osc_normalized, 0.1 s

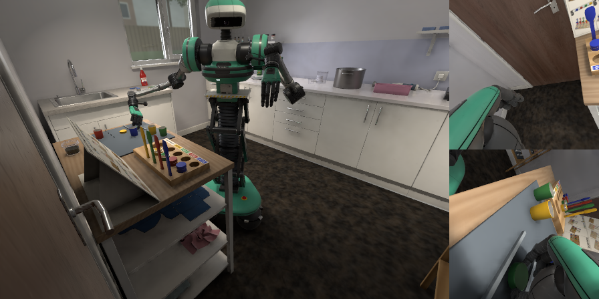R 212 -594 872, 40 -20 -89, 44 90 0, 22, tips 15 21 124, 15 73 125, 6 44 69, -10 40 61, -21 40 55. L 419 267 1127, 0 0 -100, -100 0 0, 96, tips 15 12 123, 21 -106 124, 4 -106 125, -13 -107 122, -28 -104 102. Base. Camera 1315 304 1347, -86 -22 -46, -23 97 -3

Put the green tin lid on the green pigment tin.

[0.004, 0.005, 0.053, 0.000, 0.000, 0.000, 0.85, 0.000, 0.000, 0.000, 0.000, 0.000, 0.000, 0.000, 0.000, 0.000, 0.000, 0.000, 0.000, -0.004, -0.001, -0.008, 0.000, 0.000, 0.000, 0.000, 0.000, 0.000, -1.00, 0.000, 0.000, 0.000, 0.000, 0.000, 0.000, 0.000, 0.000, 0.000, 0.000, 0.000, 0.000, 0.000, 0.000, 0.000, 0.000, 0.000, 0.000]
